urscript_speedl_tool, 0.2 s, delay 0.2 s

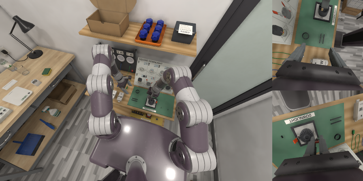R 119 805 412, -25 97 5, -90 -25 36, 15. L -68 769 476, 44 89 -14, -30 0 -95, 80. Base. Camera 1767, 0 86 51, 100 0 0

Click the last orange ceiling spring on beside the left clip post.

speedl(in_tool([0.012, 0.019, 0.008, 0.21, -0.15, 1.59]), a=5) # right
rq_move(254) # right
speedl(in_tool([0.002, 0.000, 0.000, 0.00, 0.00, 0.00]), a=5) # left
rq_move(36) # left
set_base([0.000, 0.000, 0.00])
